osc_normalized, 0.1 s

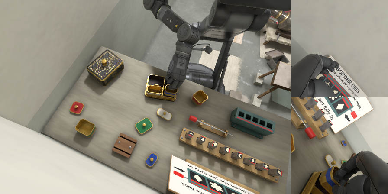R 351 -271 875, 21 -23 -95, 98 4 21, 0, tips 15 40 125, 23 54 125, 6 53 126, -10 43 56, -22 42 51. L 502 244 1105, 27 -96 1, -96 -27 -4, 96, tips 15 12 123, 21 -106 124, 4 -106 125, -13 -107 122, -28 -104 102. Base. Camera 735 -352 1580, -40 -3 -91, -14 99 3

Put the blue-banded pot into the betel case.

[-0.008, -0.007, -0.010, -0.014, 0.000, 0.014, 1.00, 0.000, 0.000, 0.000, 0.000, 0.000, 0.000, 0.000, 0.000, 0.000, 0.000, 0.000, 0.000, 0.000, 0.000, 0.000, 0.000, 0.000, 0.000, 0.000, 0.000, 0.000, -1.00, 0.000, 0.000, 0.000, 0.000, 0.000, 0.000, 0.000, 0.000, 0.000, 0.000, 0.000, 0.000, 0.000, 0.000, 0.000, 0.000, 0.000, 0.000]
